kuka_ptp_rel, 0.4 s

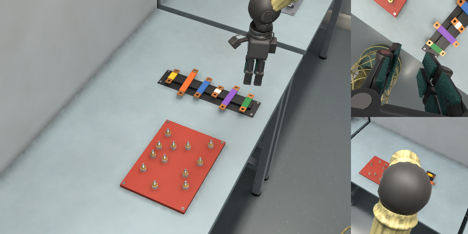R joints 147 -6 29 108 -16 -41 13, 646 63 244, 0 0 -100, 45 -89 0, 39. Torso joints 709. Base. Camera 204 1202 1289, 37 -59 -72, -83 -55 3

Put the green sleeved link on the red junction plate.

PTP_REL {A1 -4.54, A2 2.72, A3 -0.49, A4 0.52, A5 -7.58, A6 2.00, A7 -12.02}
